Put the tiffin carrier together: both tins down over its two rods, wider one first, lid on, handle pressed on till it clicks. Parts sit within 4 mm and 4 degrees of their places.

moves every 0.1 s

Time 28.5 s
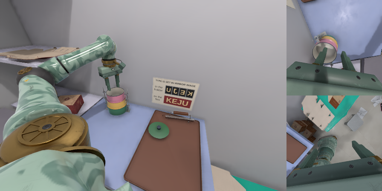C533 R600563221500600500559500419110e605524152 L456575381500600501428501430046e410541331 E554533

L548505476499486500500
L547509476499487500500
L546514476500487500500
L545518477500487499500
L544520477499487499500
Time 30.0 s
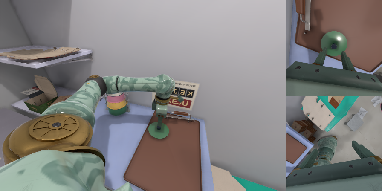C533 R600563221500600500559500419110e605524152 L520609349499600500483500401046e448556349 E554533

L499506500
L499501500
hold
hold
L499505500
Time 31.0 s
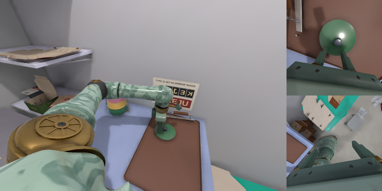C533 R600563221500600500559500419110e605524152 L519620349499600501483501401046e448560348 E554533

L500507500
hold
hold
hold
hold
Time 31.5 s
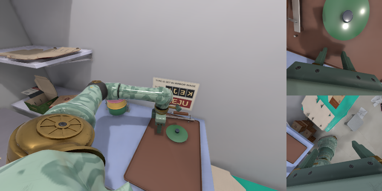C533 R600563221500600500559500419110e605524152 L519622350500600501483501401046e448561348 E554533

L507494498
L517490496
L528489493
L536490491500499500500
L537498491
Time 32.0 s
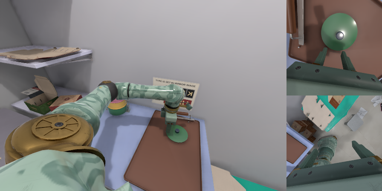C533 R600563221500600500559500419110e605524152 L533618347500600501484501401046e459562349 E554533

L534506492
L527509493
L519509495
L509506497
hold
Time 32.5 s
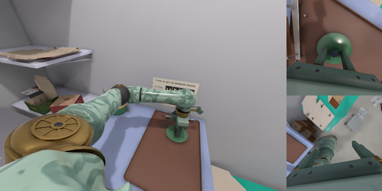C533 R600563221500600500559500419110e605524152 L543622344499600501484500401046e472565347 E554533

hold
hold
L500499500500500500460
L500499500500500500460
L500500500500500500468
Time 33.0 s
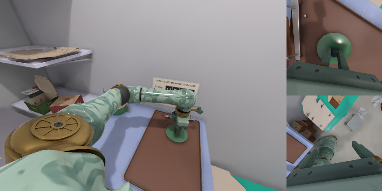C533 R600563221500600500559500419110e605524152 L543622344499600501484501401022e472565347 E554533

hold
L499498500
L499491500
L500480500
L500467500
L500460500
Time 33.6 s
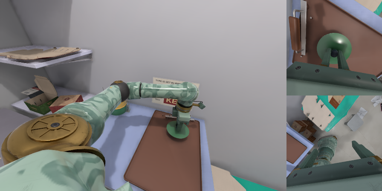C533 R600563221500600500559500419110e605524152 L543612344500600501484501401022e472561348 E554533

L499465500
L499475499
L500487499
L500495500
hold
hold
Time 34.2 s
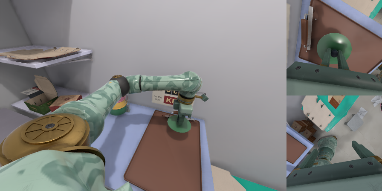C533 R600563221500600500559500419110e605524152 L543603344499600500484500401022e473555349 E554533

L493495503500497499500
L485491508500493499500
L475485514500488500500
L467481519500484501500
L462479522500482500500
